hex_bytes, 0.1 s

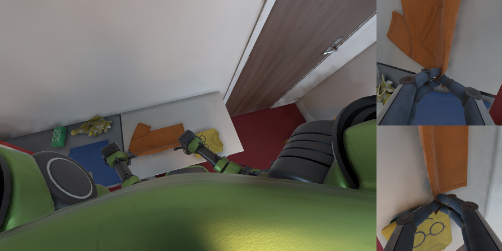R -16 947 248, -12 88 45, -23 -47 85, 0, tips 0 -6 144, 12 4 146, -12 5 146. L -385 946 152, -9 94 33, 24 34 -91, 0, tips 0 6 144, 12 -6 146, -12 -4 146. Base. Camera 1045, 0 93 37, 100 0 0

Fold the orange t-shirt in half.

7FF7938158198027FBFFF8008008008008008008008008007FF86F8257EB7FF7FFFFF800800800800800800800800800800800800
